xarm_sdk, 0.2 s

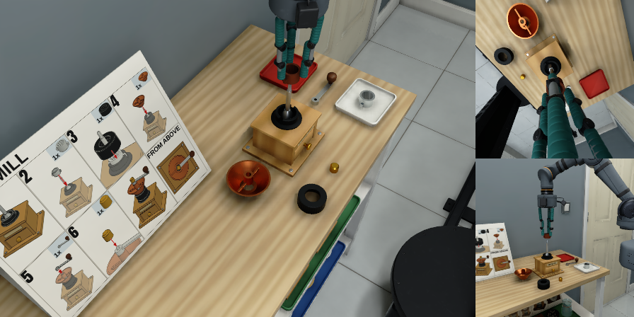R 545 233 226, 0 0 -100, 98 20 0, 34. Camera 220 864 864, 35 -49 -80, -82 -58 -1
arm.set_servo_cartesian([545.1, 232.8, 226.4, 180.0, 0.0, 101.5])
arm.set_gripper_position(224)

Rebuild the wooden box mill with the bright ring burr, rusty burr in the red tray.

arm.set_servo_cartesian([556.7, 212.9, 225.4, 180.2, 0.1, 101.5])
arm.set_gripper_position(168)
